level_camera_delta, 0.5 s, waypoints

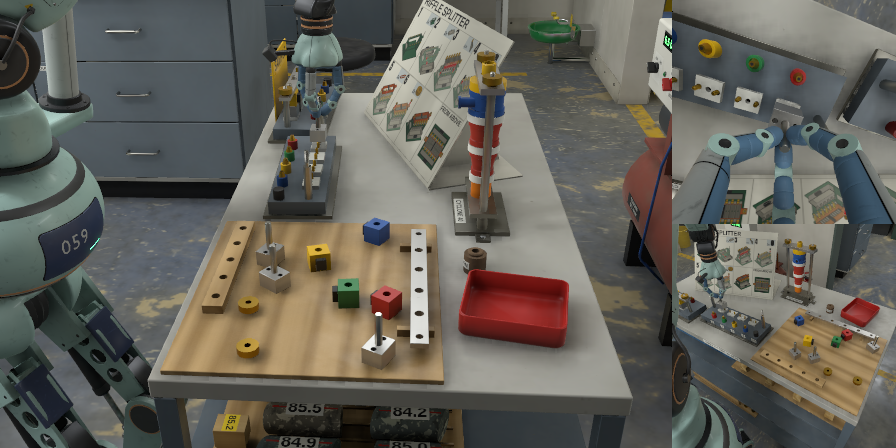R -50 518 1409, -3 100 -2, 29 3 96, 5, tips 0 -10 145, 10 6 145, -9 5 146. Base. Camera 634, -1 48 88, 100 3 0

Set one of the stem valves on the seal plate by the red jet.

R500512499500500500495t500508496i489494493m510493494 B500500500
